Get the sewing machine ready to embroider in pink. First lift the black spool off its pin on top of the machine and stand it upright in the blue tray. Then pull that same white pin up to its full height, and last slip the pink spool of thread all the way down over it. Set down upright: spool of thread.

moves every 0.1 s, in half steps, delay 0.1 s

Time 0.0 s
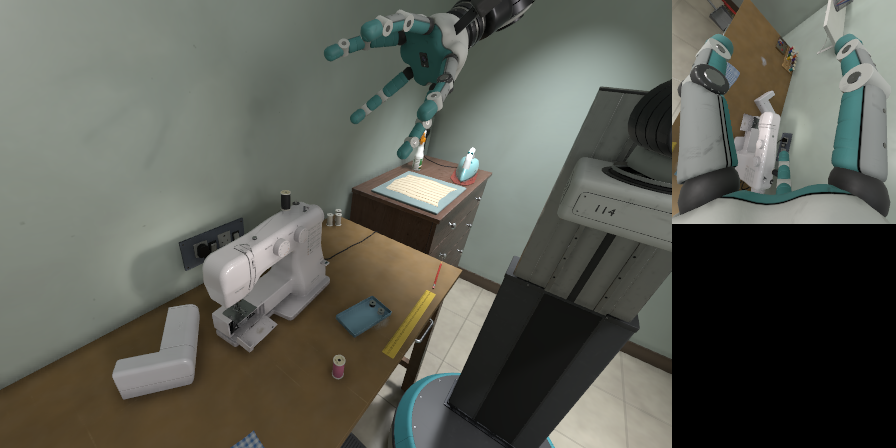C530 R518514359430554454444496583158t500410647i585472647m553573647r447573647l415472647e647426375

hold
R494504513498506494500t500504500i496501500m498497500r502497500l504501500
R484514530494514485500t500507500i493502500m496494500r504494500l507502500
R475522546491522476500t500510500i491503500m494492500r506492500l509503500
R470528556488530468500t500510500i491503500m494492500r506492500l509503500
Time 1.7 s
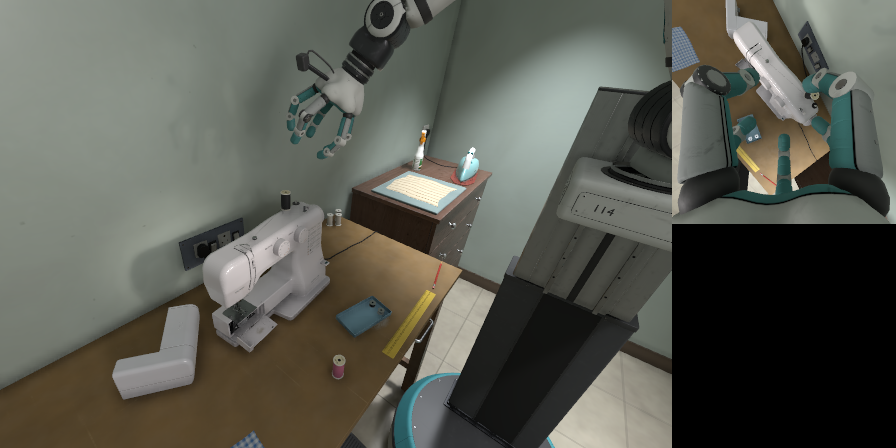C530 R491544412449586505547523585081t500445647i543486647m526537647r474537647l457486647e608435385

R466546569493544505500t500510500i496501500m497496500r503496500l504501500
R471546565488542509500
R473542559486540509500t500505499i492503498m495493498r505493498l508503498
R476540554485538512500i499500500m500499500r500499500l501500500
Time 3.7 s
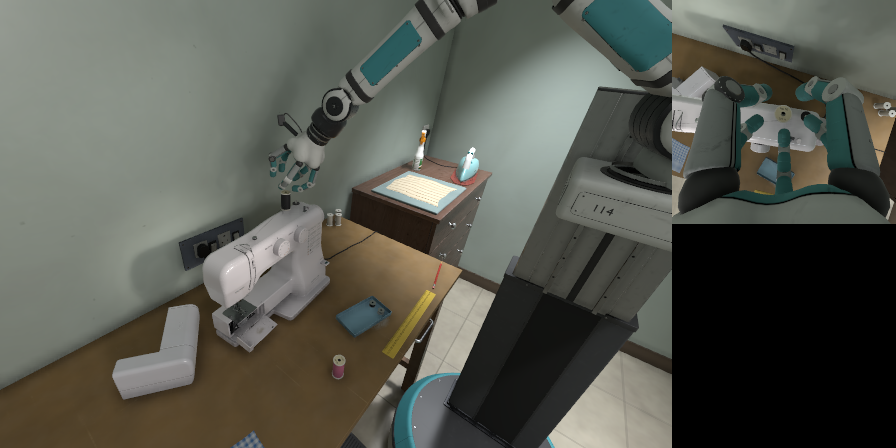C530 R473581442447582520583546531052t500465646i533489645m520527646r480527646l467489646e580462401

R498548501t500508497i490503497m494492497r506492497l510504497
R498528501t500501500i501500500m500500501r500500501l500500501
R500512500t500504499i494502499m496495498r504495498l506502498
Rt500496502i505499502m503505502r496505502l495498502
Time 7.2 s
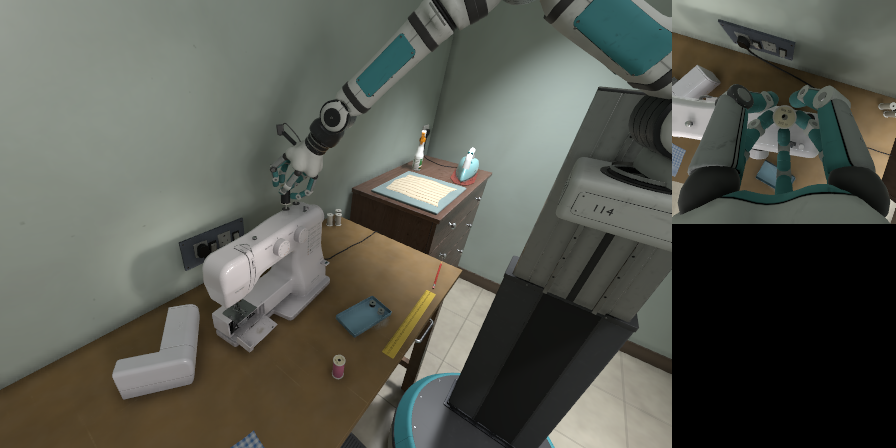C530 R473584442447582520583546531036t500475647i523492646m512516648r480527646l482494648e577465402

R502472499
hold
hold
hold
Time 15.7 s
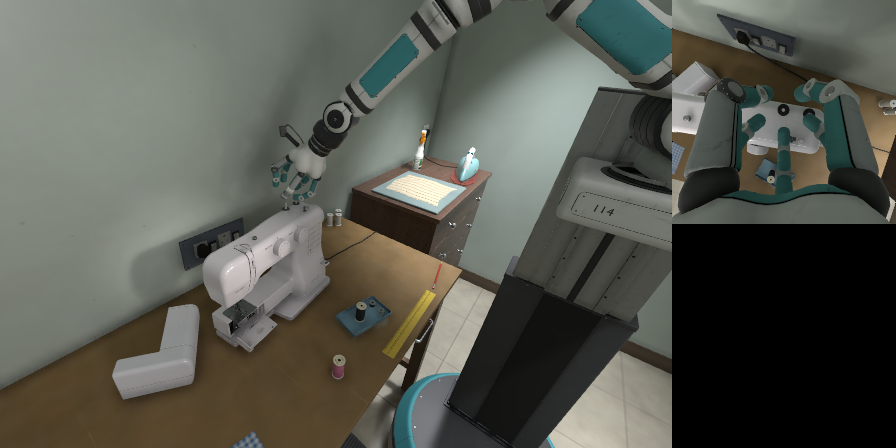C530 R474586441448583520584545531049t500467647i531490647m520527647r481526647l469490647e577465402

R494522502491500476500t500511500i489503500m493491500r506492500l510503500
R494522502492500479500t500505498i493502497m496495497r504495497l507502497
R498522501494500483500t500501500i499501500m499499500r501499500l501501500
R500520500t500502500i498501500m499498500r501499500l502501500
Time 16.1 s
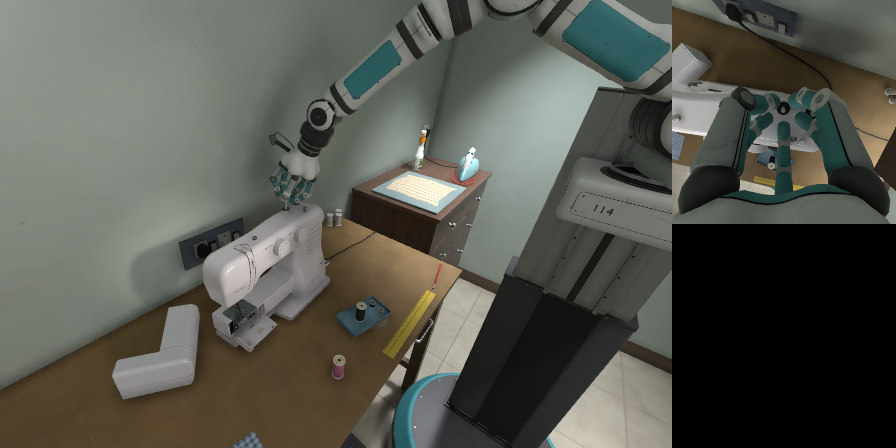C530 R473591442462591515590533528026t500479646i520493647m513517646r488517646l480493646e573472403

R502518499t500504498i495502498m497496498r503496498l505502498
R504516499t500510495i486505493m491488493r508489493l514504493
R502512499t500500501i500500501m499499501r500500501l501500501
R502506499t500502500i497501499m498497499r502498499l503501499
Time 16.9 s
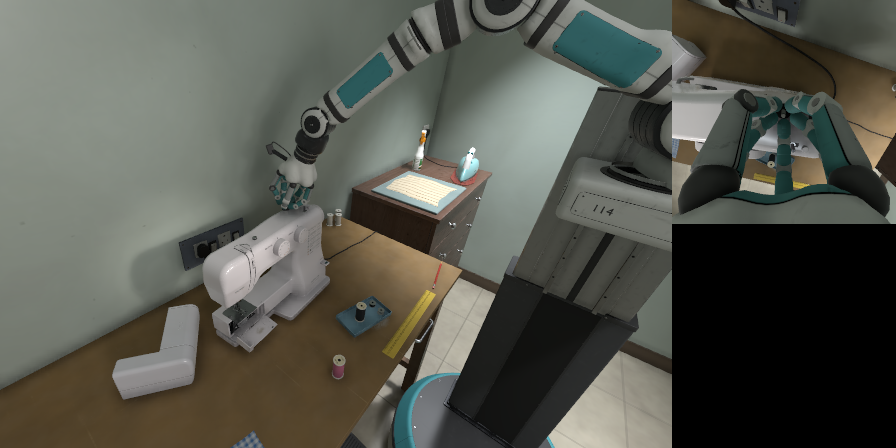C530 R473597442466593513591530528019t500482646i516495646m510514646r490514646l484495646e571477404

Rt500504500i495501500m497496500r502497500l504502500
Rt500505500
Rt500505500i494502500m497495500r503496500l505502500
Rt500505500i495502500m497496500r503496500l505501500
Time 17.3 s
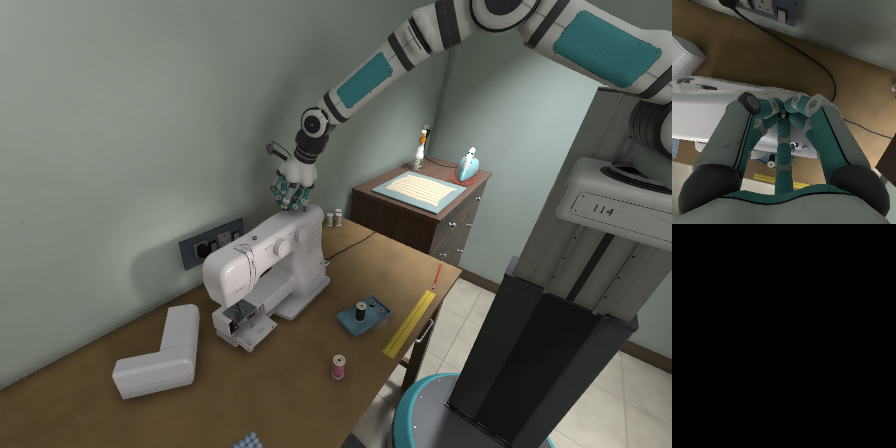C530 R473597442466593513591530528014t500486646i513495647m509512647r491513646l486496647e571477404

Rt500505500i495502500m497496500l505501500
Rt500505500i494502500m496495500r503496500l506502500
Rt500506499i492502501m496494500r503496499l506502500
Rt500507499m495493501r504495500l508502501
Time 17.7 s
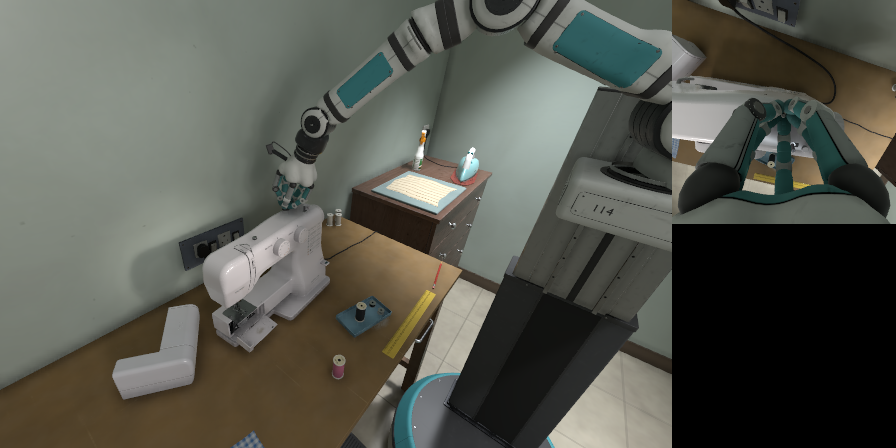C530 R473597442466593513591530528007t500489648i510497649m506509649r493510648l489497648e571477404

Ri493502499r505494501l505501500
Rt500508495i487504492m493488492r506492495l512503492
Rt500513491i480507485m488481483r511485486l520506484
R501498502t500518487i473509479m484477477r515480479l527508478
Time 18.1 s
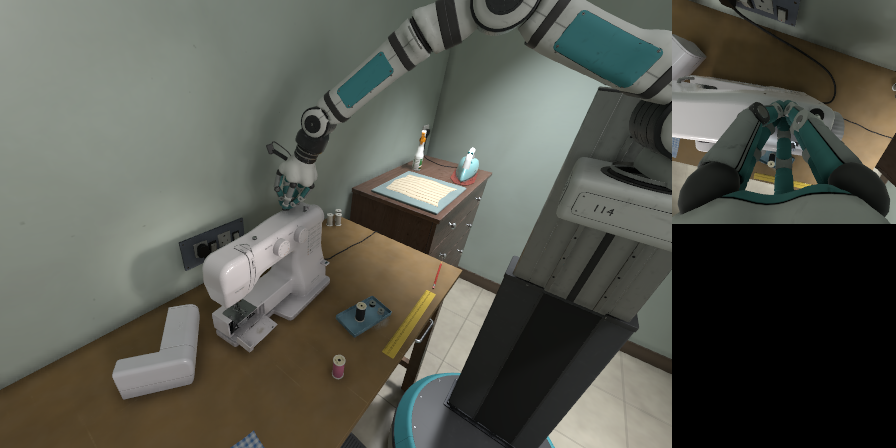C530 R473597442466593513591529528002t500491648i508497650m505507651r494507649l491497650e571477404

R500488500500502500500t500513492i481507487m488485486r510487488l518507487
R502478499t500513492i481507487m487485487r510486488l519507487
R503472501t500514491i479507485m486483485r511484487l521507485
R503474501t500512492i481506487m487484487r510485488l519506487
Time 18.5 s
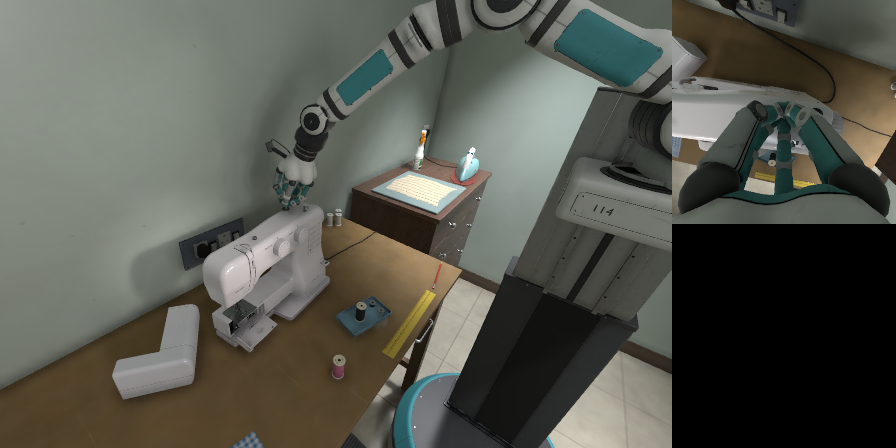C530 R473595442466593513592529527001t500492647i507498649m504507648r495508646l492498648e571476404

R503476501
R503478501t500514491i479507486m486483485r512483486l521507485
Rt500516490i477508484m485481484r513482485l523508483
R502490499t500517489i476508482m484480482r514481483l524509482
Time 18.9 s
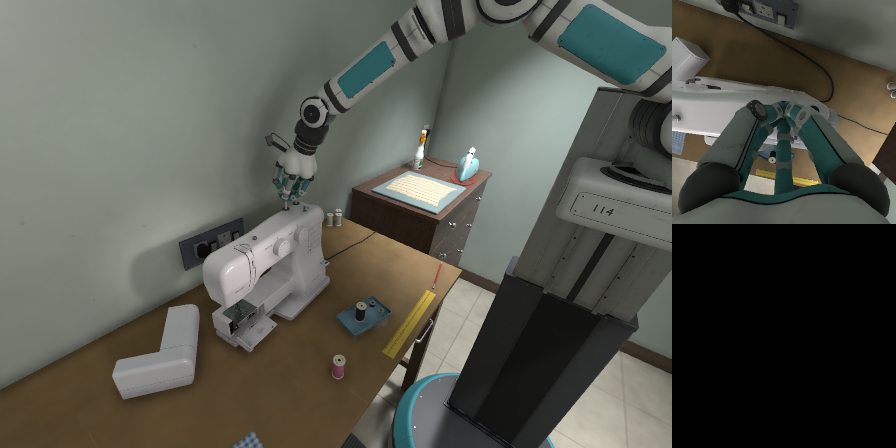C530 R473591442467593513592529527001t500492647i507498649m504507648r494507646l491498648e572474403

Ri476507483
Rr514481484
R504490500t500512493i482506488m488484488r510485489l518507488
Rt500504498i493502497m496494497r504495497l507502497
R504488500t500499500i501500499m500500499r500501500l500499500
Rm500501499l500500499
Ri501500498m500501499r500500499l500500499
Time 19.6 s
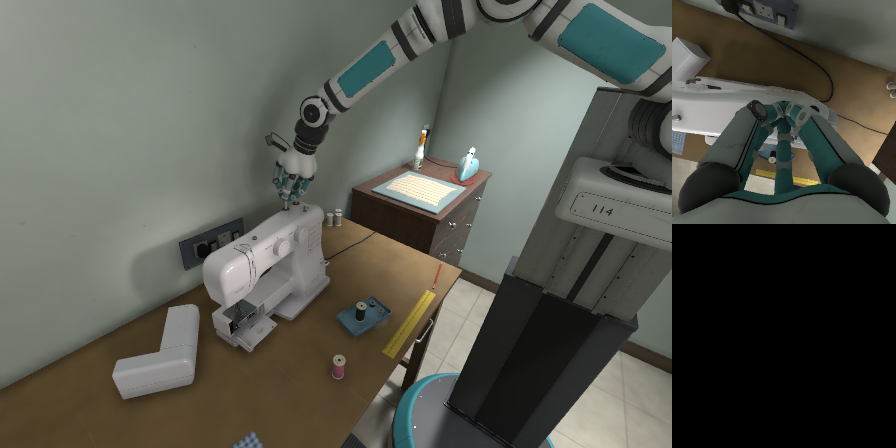C530 R473591442467593513592529527004t500491647i508498649m505508649r494509647l490498649e572474403

Rt500499500i501499499m501501499l500500499
R502502499t500497499i503498499m502502499r499501499l498499499
Rt500494499i507497499m505505499r495505499l494498498
Rt500491500i509496499m506507499r492509499l491497498
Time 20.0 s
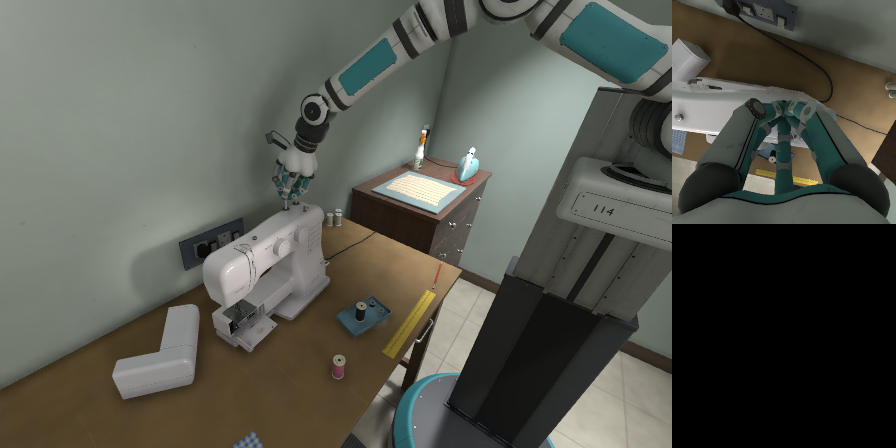C530 R473590442466593513592529527007t500489647i510498648m505510648r493510647l488497648e573473403

Rt500489501i511496500m507508500r491511500l491496499
R504498499t500489501i511496500m507509500r493510501l490496500
Rt500489500i511496500m507509500r494509501l490496500
Rt500489500i511496500m507509500r494509501l489496500
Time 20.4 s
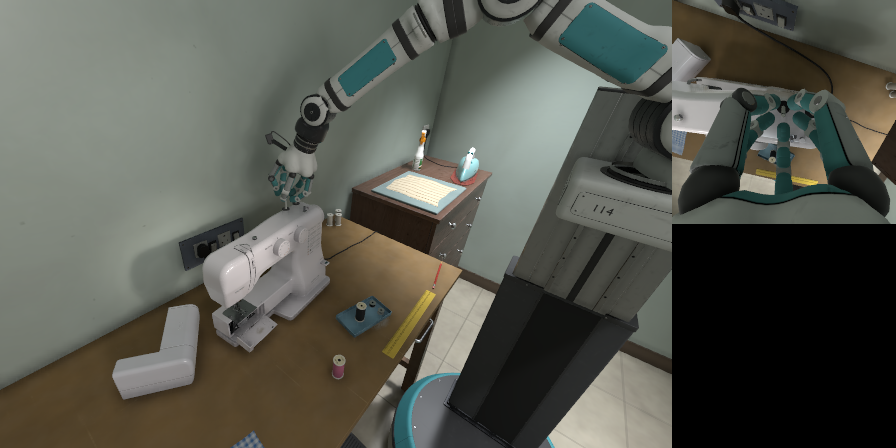C530 R473590442466593513592529527030t500478647i520494647m512518647r485520646l479493646e573473403

Rt500492500i509497500m506507500l491497500
Rt500495500r498503500
hold
hold
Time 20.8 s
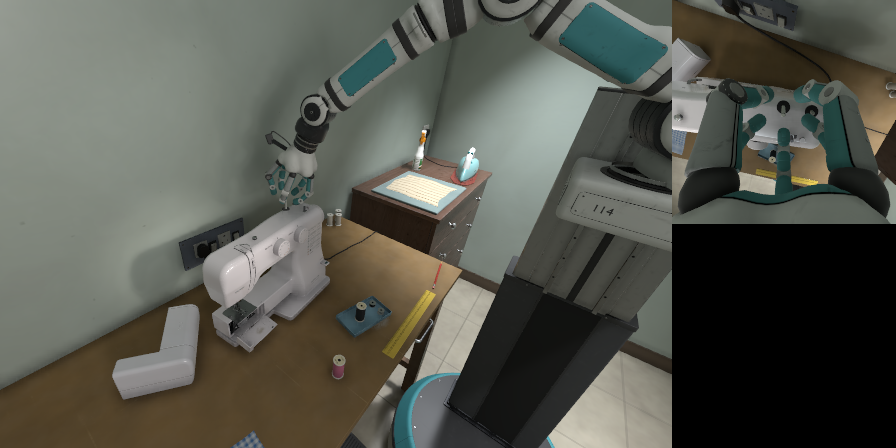C530 R473590442466593513592529527051t500467647i531490646m519526647r479528647l468490646e573473403

hold
R502494499
R502474499
R507454495501498502500
R518448474501496504500
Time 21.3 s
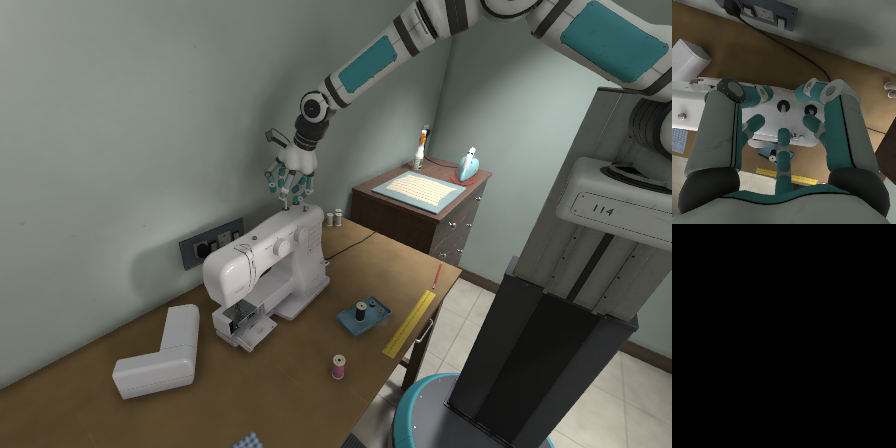C530 R473587442466593513592529527052t500466647i532490647m520527647r479528647l467489646e573472403

R533458447501494504500
R545476423501490504500
R551492410502488506500
R554502406500488506500
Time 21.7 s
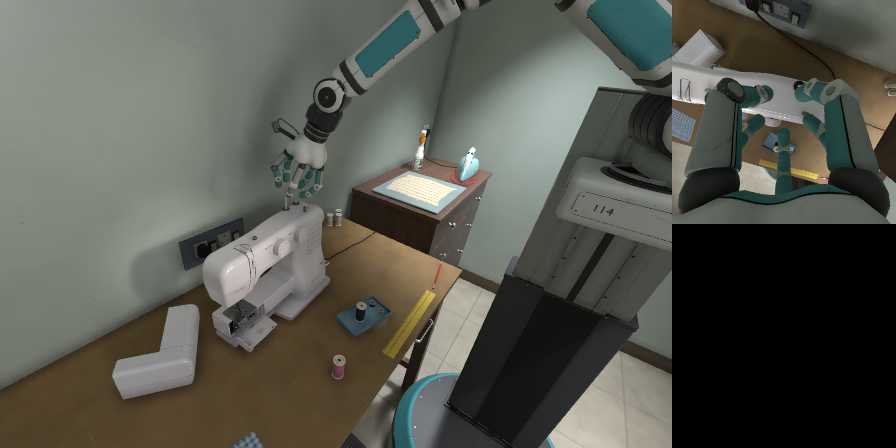C530 R480580430462592513589532533052t500466647i532490647m520527647r479528647l467489646e579461398

R554506406500488506500
R554512406500486506500
R554518406502486506500
R555524408503486507500
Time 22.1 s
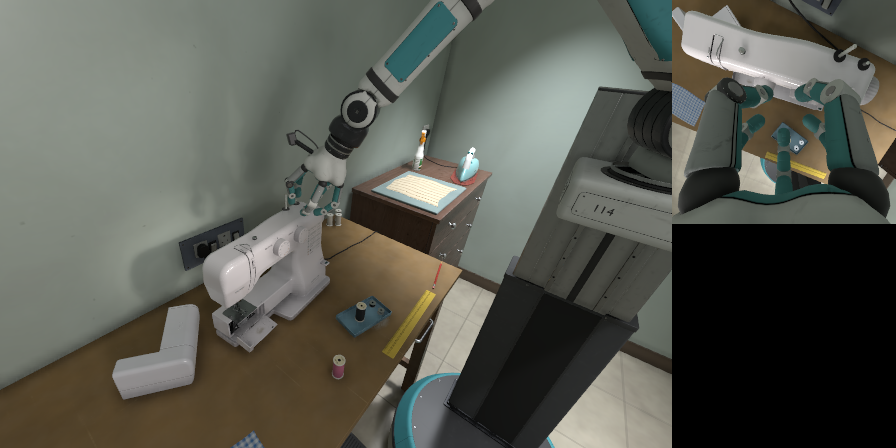C530 R491582410457590510584536541052t500466647i532490647m520527647r479528647l467489646e585452389

R553528409501484508500
R552536412500484506500
R550544412500484506500
R549554415501484508500
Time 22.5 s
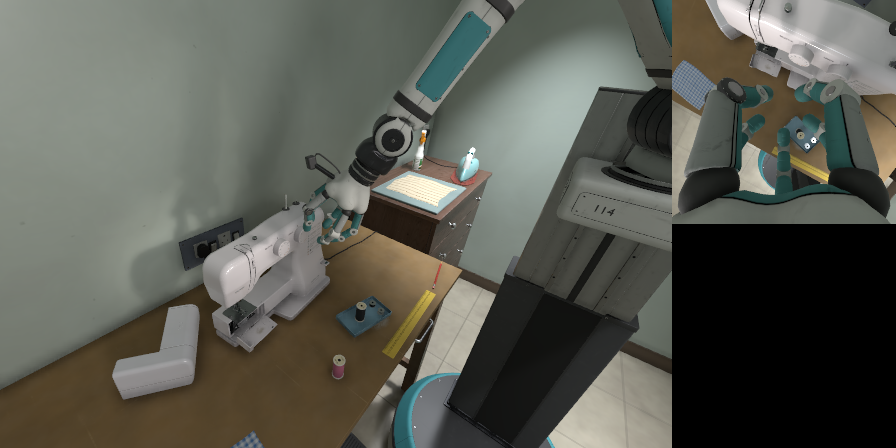C530 R502589391451587505576540551052t500466647i532490647m520527647r479528647l467489646e587448382

R544560419499486509500
R540570427498486507500
R539576434498486507500
R536584443499486509500
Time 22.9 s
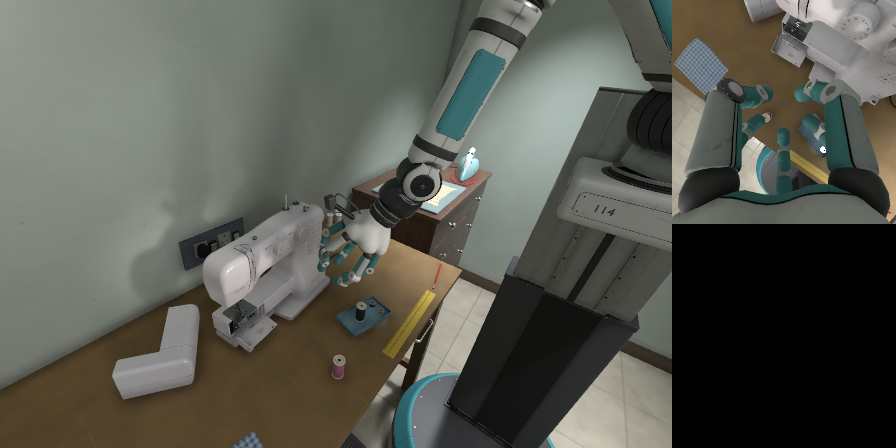C530 R510603374446584500568544559052t500466647i532490647m520527647r479528647l467489646e581454375

R531588452499488509500
R527594460498490507500
R521598466498492507500
R518598474500494504500
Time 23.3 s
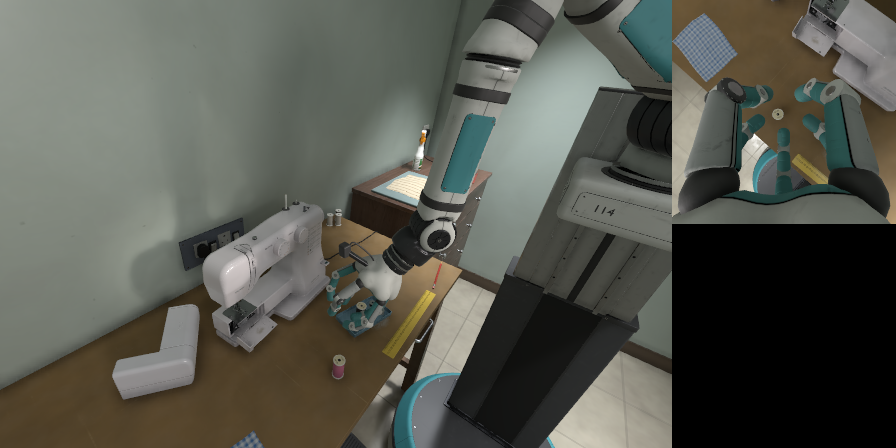C530 R516623364442581495561547564052t500466647i532490647m520527647r479528647l467489646e570469369

R514592480500494504500
R512576487500496504500
R510560492500498504500
R506532498
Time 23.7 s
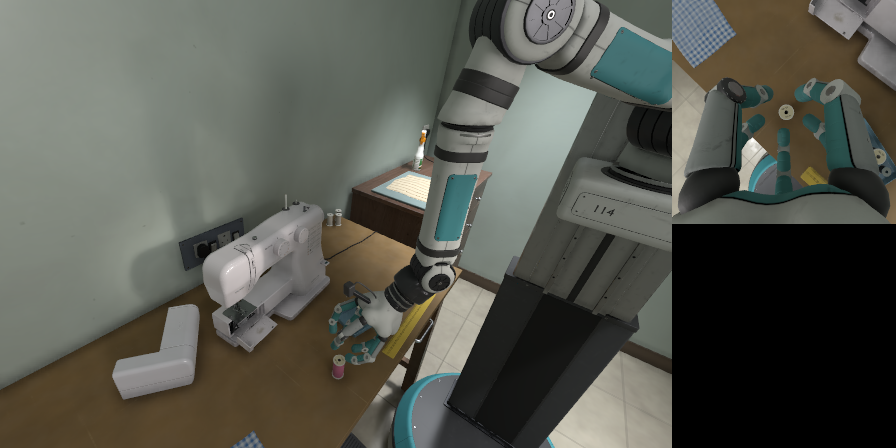C530 R518641360439579493557549566052t500466647i532490647m520527647r479528647l467489646e562488365

hold
R503498501
hold
R500502500
R494514507
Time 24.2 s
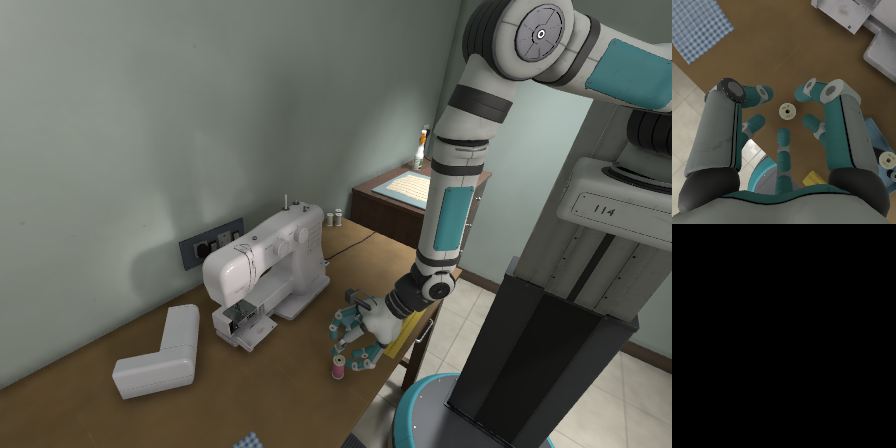C530 R519644360439579493557550566052t500466647i532490647m520527647r479528647l467489646e560493364

R492530512500502500500
R493544509
R495550504
R496546501
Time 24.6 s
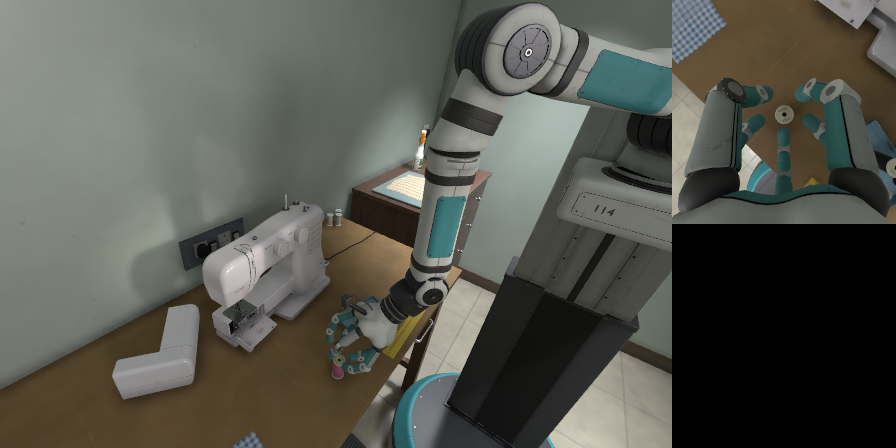C530 R517650361439579494557550565052t500466647i532490647m520527647r479528647l467489646e559499365

R496534501
R498518501
hold
hold
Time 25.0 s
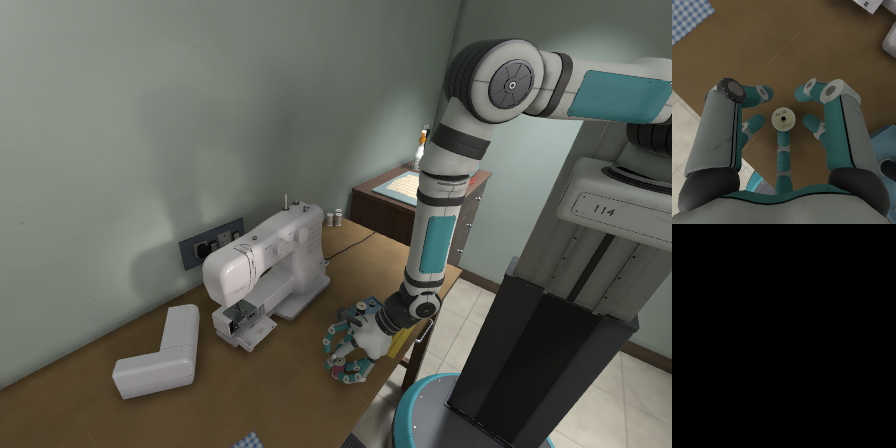C530 R516658361439579494557550565052t500466647i532490647m520527647r479528647l467489646e558507366

hold
Rt500508500i496501501m497497501l504501501
hold
Rt500508500i496501501
Ri495502500m498497501l504501501
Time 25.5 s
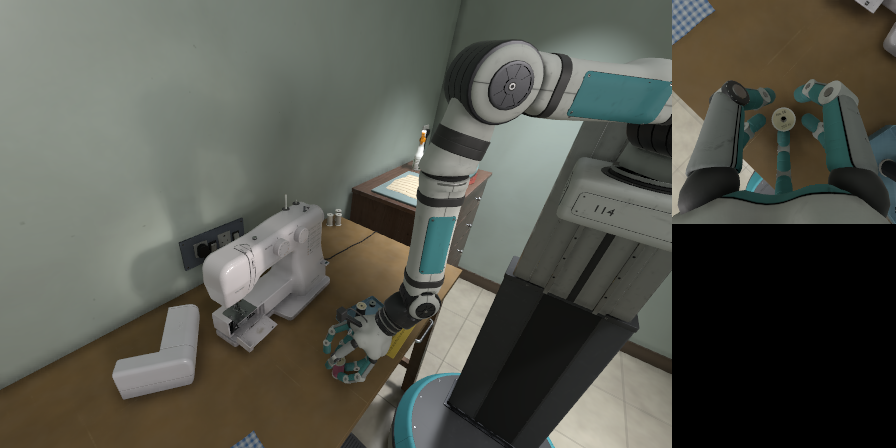C530 R516658361439579494557550565047t500472647i530490647m518526648r479528647l470490647e558507366

Ri494502499m498496501l504501501
Rl504502501
Rm498497500l504502500
Rm497496500l504502500
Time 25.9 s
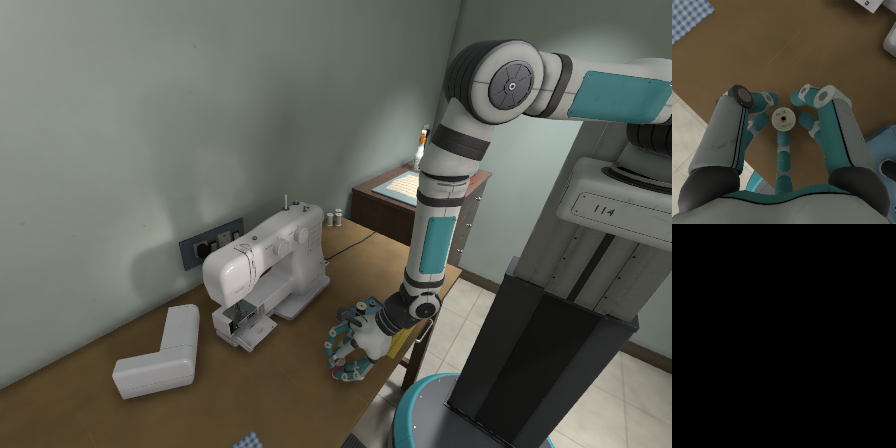C530 R516658361439579494557550565042t500475647i524492647m516522649r479528647l474491648e558507366

Rm497496499l505501500
Rm496495499l505501500
Rm496495498l506502499
Rm496495499l506502498
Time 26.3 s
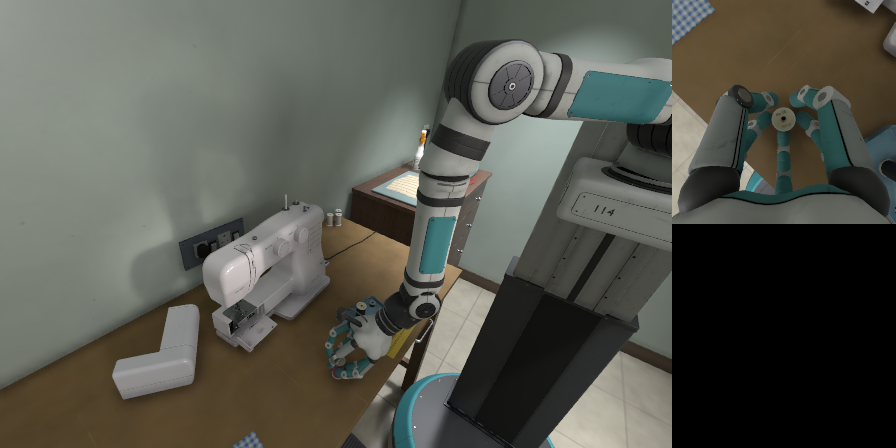C530 R516658361439579494557550565038t500475647i523492647m513518648r479528647l479493649e558507366

Rm497496499l506502498
Rm496495498l508503496
Rm494493496l508504496
R503494501l508505496
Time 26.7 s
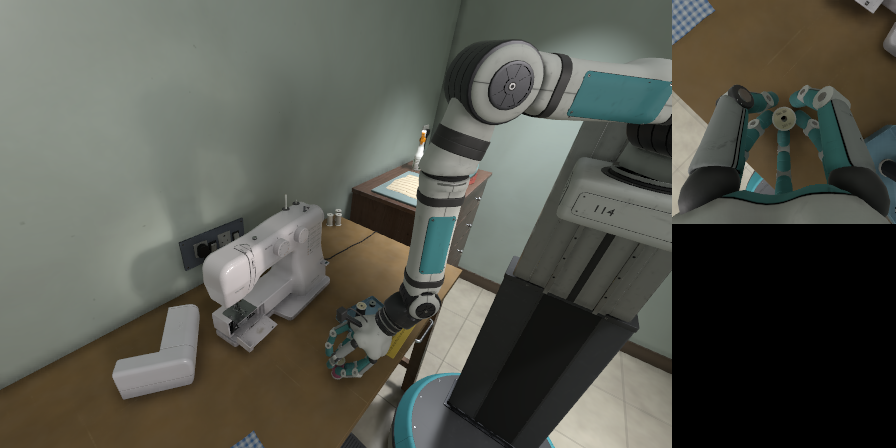C530 R516658361439579494557550565036t500475647i523492647m512515648r479528647l482493648e558507366

R503482501m492494496l508505496
R503468501l508506496
R502452499m491495496
R502440499
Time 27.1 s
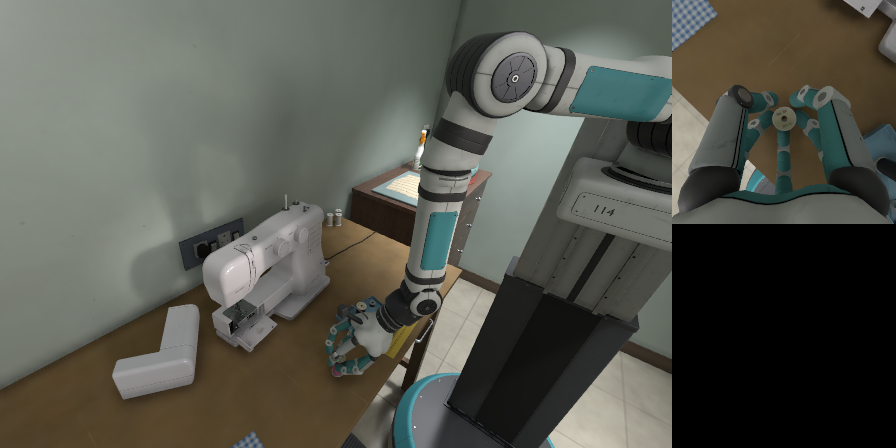C530 R516655361439579494557550565036t500475647i523492647m512515648r479528647l482494648e558504366

R500434500
R501438502
R503460501
hold
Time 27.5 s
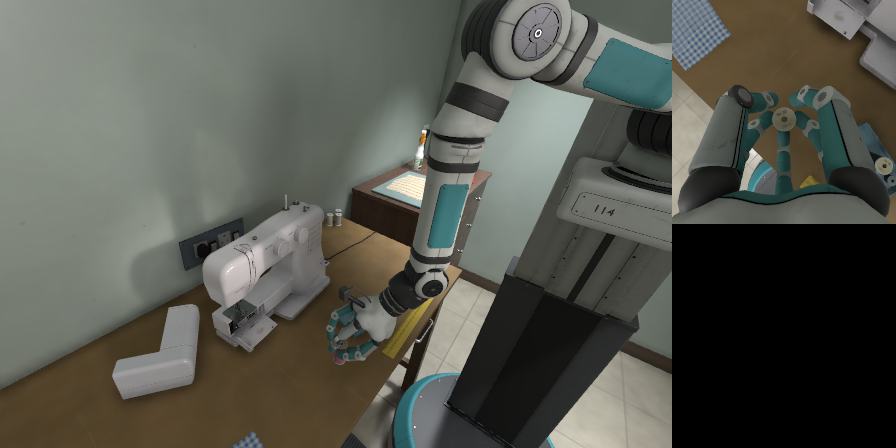C530 R516642361439579494557550565036t500475647i523492647m511516648r479528647l482494648e561491366

hold
hold
hold
hold
R497466510500502500500
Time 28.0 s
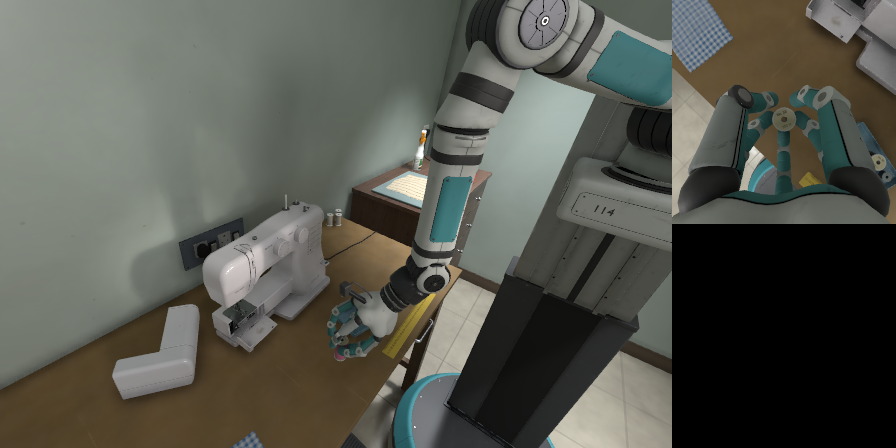C530 R516640361439579494557550565036t500475647i523492647m511516648r479528647l482494648e561489366

R492432518
R485408529500504500500
R483402534500508500500
R479398540500508500500
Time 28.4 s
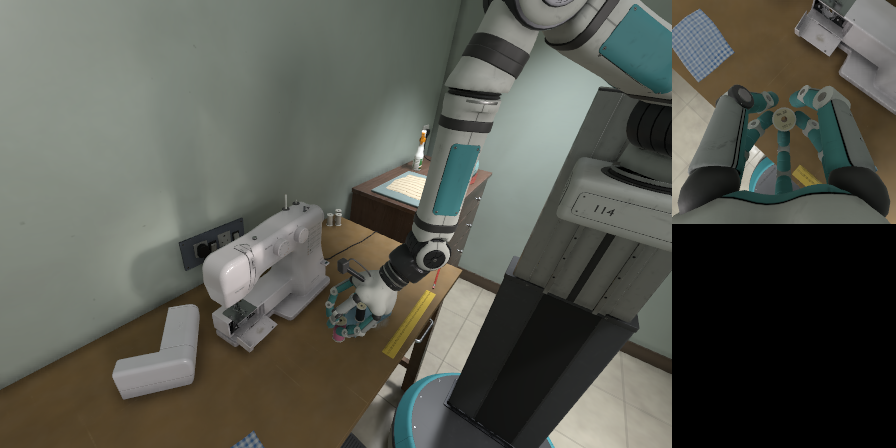C530 R513626366439579495559550564036t500475647i523492647m511516648r479528647l482494648e565478369

R478400543502508499500
R476404550502510499500
R471408554502512499500
R468412562502512499500
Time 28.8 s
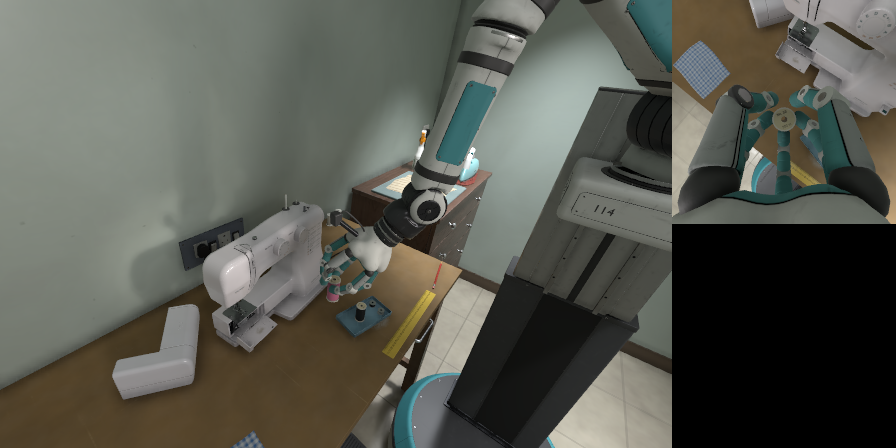C530 R508606375439579500563549560036t500475647i523492647m511516648r479528647l482494648e575461374

R465416565500512500500
R463424570501512502500
R460430575503512501500
R458438580502514499500
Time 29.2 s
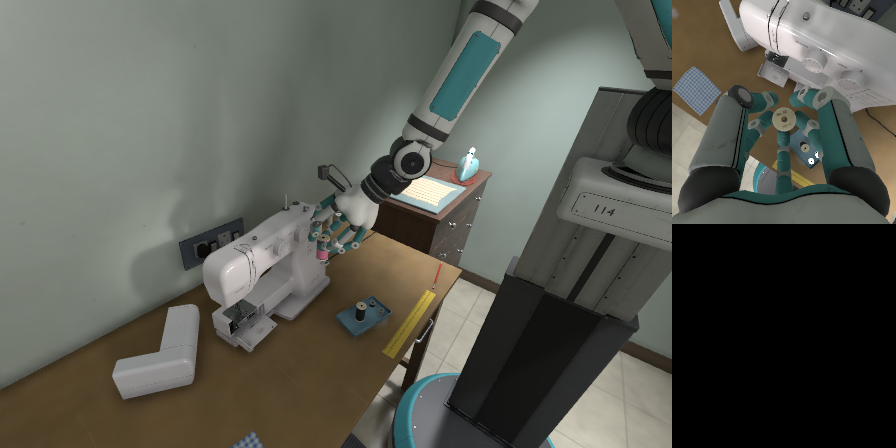C530 R500589390439579506568549554036t500475647i523492647m511516648r479528647l482494648e585450380

R456444586502514499500
R454452588502514499500
R453460591500514500500
R452468593500514500500
